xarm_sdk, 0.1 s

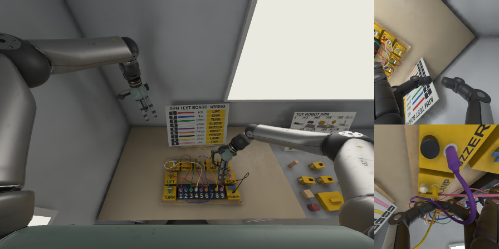R 459 -155 71, -19 58 -79, -95 -32 -1, 0, tips 0 -9 129, 23 103 129, 0 5 131, -23 103 129. L 658 240 340, 0 -1 -100, 82 57 0, 16, tips 0 18 129, 23 -103 129, 0 -16 131, -23 -103 129. Base. Head 0 49. Camera 134 1 803, 66 0 -75, 0 -100 0
right.set_servo_cartesian([459.1, -155.1, 71.3, -179.5, 37.9, -71.3])
right.set_gripper_position(0)
right.move_thumb(0.0, -9.0, 128.7)
right.move_index(23.0, 102.6, 129.1)
right.move_middle(0.0, 5.4, 131.4)
right.move_ring(-23.0, 102.7, 129.0)
left.set_servo_cartesian([658.2, 239.7, 339.7, -179.9, 0.5, 124.8])
left.set_gripper_position(111)
left.move_thumb(0.0, 17.8, 128.8)
left.move_index(23.0, -102.8, 129.1)
left.move_middle(0.0, -16.3, 130.9)
left.move_ring(-23.0, -102.9, 129.0)
base.move(0.0, 0.0, 0.0)
head.move(0.1, 48.8)

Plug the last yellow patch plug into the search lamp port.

right.set_servo_cartesian([456.0, -154.9, 64.6, -179.8, 37.9, -71.5])
right.set_gripper_position(4)
right.move_thumb(0.0, -0.5, 123.9)
right.move_index(23.0, 105.7, 125.8)
right.move_middle(0.0, -9.1, 122.7)
right.move_ring(-23.0, 105.4, 126.1)
left.set_servo_cartesian([658.5, 239.1, 340.0, -179.9, 0.5, 124.8])
left.set_gripper_position(110)
left.move_thumb(0.0, 18.4, 128.7)
left.move_index(23.0, -102.6, 129.3)
left.move_ring(-23.0, -102.8, 129.1)
head.move(0.2, 48.8)
